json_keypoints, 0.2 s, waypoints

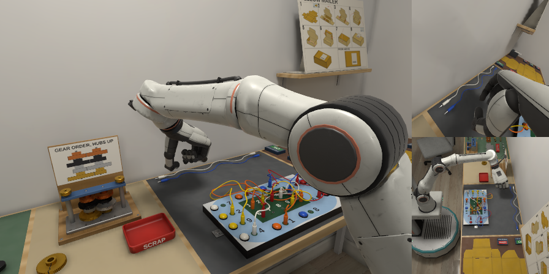R 777 40 78, 24 6 -97, 33 -94 2, 8, tips 25 45 155, 25 88 157, 9 62 105, -14 57 94, -31 55 85. Base. Camera 90 313 419, 84 -44 -31, -48 -88 -3
{"arm": {"points": [748.3, 33.3, 194.3, 771.9, 53.7, 77.6, 781.2, 27.1, 78.2], "thumb": [24.7, 45.1, 154.9], "index": [25.3, 87.6, 156.7], "middle": [8.8, 61.6, 105.4], "ring": [-13.9, 57.1, 93.8], "little": [-30.5, 55.2, 84.8]}, "base": [0.0, 0.0, 0.000]}

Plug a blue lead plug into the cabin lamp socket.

{"arm": {"points": [763.7, 51.2, 164.1, 805.5, 76.7, 53.6, 813.1, 49.6, 53.8], "thumb": [24.7, 44.9, 154.9], "index": [25.1, 86.8, 156.7], "middle": [8.4, 61.5, 104.7], "ring": [-14.0, 57.2, 94.0], "little": [-30.2, 55.6, 84.9]}, "base": [-0.1, 0.1, 0.000]}
